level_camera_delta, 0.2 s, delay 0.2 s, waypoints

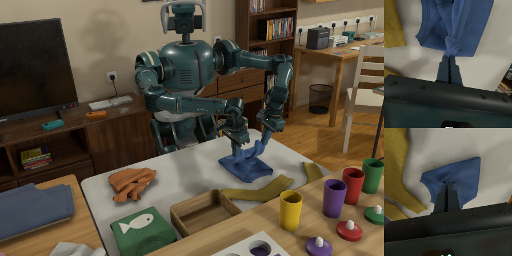R 137 623 1090, 6 97 23, -50 -17 85, 3. L 262 620 1162, -21 98 7, -45 -16 88, 2. Base. Camera 1496, -2 42 91, 100 6 0

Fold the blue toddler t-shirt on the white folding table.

R510550480498500500497 L510550480497500499498 B499500500
